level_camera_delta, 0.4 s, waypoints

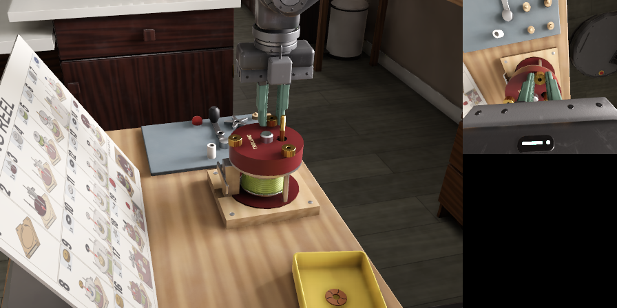R 68 391 741, 0 100 1, 99 0 15, 18. Camera 515, 0 53 85, 100 -1 0

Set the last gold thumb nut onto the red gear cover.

R500500500500613500482
